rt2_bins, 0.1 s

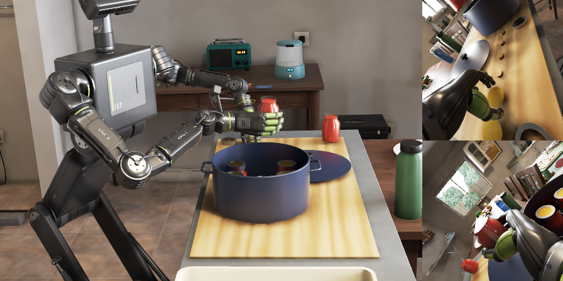R 466 269 1027, 15 98 -9, 99 -15 0, 50, tips 15 11 124, 20 76 125, 4 76 125, -13 78 121, -28 80 109. L 250 460 829, 1 0 -100, -86 51 -1, 62, tips 15 -9 124, 24 -85 125, 6 -85 125, -10 -40 66, -21 -39 59. Base. Camera 1488 -1437 1634, -56 76 -33, 81 58 -5

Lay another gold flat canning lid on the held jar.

0 128 128 128 128 128 128 161 128 128 128 128 128 128 128 128 128 128 128 128 128 128 128 128 128 128 128 128 129 116 128 126 128 128 130 128 128 130 128 128 128 128 128 128 128 128 128 128
